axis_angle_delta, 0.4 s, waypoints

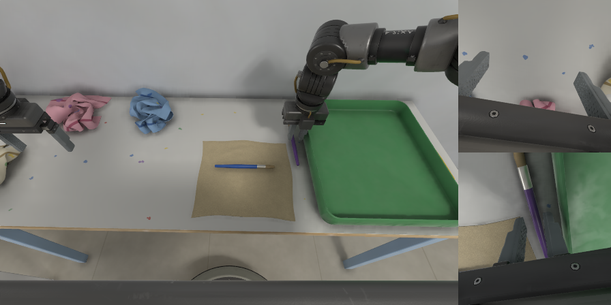R 558 -205 40, 0 0 -100, -3 -100 0, 23. L 445 451 137, 0 0 -100, 0 100 0, 110. Base. Head 0 55. Camera 122 1 569, 57 0 -82, 0 -100 0

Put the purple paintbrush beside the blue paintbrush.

right position: 0.0 0.1 -2.6; rotation: 0.64 -0.65 0.42 0.1
left position: 0.0 0.0 0.0
base: 0.0 0.0 0.0
